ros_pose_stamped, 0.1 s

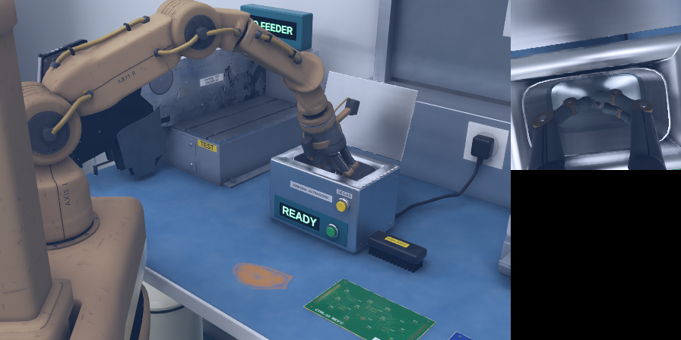R 325 -424 974, 27 -33 -91, -77 -64 0, 6, tips 0 -12 109, 10 4 108, -10 13 109. Camera -677 -239 1436, 91 -4 -41, -4 -100 0
pose: {position: {x: 0.3248, y: -0.4239, z: 0.9739}, orientation: {x: 0.883, y: -0.416, z: 0.196, w: 0.095}}
gripper: {position: 0.0057}
thumb: {thumb_x: 0.0000, thumb_y: -0.0119, thumb_z: 0.1088}
index: {index_x: 0.0097, index_y: 0.0039, index_z: 0.1083}
middle: {middle_x: -0.0097, middle_y: 0.0126, middle_z: 0.1092}

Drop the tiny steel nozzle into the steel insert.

pose: {position: {x: 0.3248, y: -0.4238, z: 0.9739}, orientation: {x: 0.883, y: -0.416, z: 0.196, w: 0.095}}
gripper: {position: 0.0151}
thumb: {thumb_x: 0.0000, thumb_y: -0.0179, thumb_z: 0.1088}
index: {index_x: 0.0097, index_y: 0.0129, index_z: 0.1083}
middle: {middle_x: -0.0097, middle_y: 0.0186, middle_z: 0.1092}
